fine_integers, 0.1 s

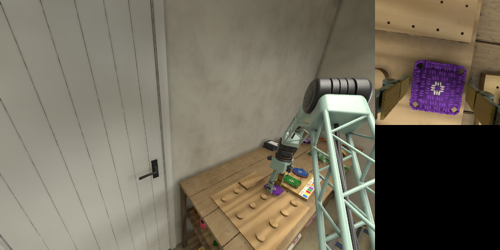R 774 -421 46, 0 0 -100, 50 -86 0, 112. Base. Camera 73 210 776, 94 0 -34, 0 -100 0
77380,-42113,4602,-30326,-8171,12,11239,0,0,0

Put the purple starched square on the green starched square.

77380,-42113,4602,-30325,-8170,14,9345,8,-14,0
